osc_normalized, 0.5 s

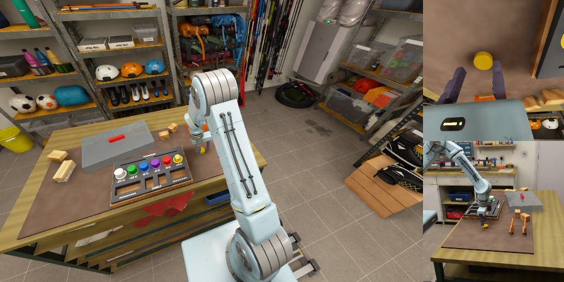R 569 31 50, 0 0 -100, 0 100 0, 52. Base. Camera 16 157 672, 66 -24 -71, -35 -94 0

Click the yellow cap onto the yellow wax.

[0.039, -0.016, -0.118, 0.000, 0.000, 0.000, -0.37, 0.000, 0.000, 0.000]
